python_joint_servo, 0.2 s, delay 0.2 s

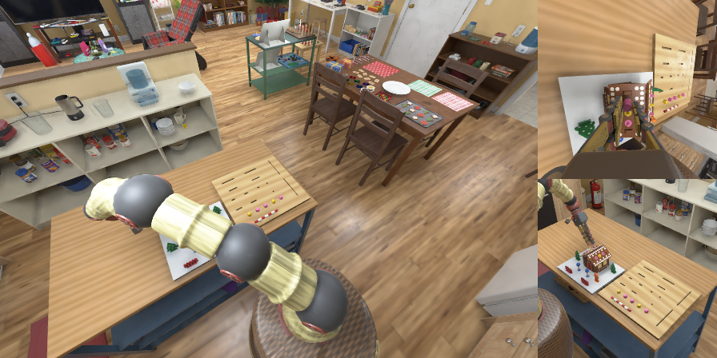R joints -33 56 6 69 -29 73 50, 652 246 1014, -4 -57 -82, -4 -82 57, 19. Torso joints 364. Base. Camera 43 154 1849, 50 -37 -78, -58 -81 1
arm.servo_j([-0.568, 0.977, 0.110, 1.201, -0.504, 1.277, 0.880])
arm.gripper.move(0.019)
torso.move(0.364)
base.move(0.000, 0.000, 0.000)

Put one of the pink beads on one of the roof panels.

arm.servo_j([-0.566, 0.982, 0.113, 1.199, -0.506, 1.273, 0.883])
arm.gripper.move(0.000)
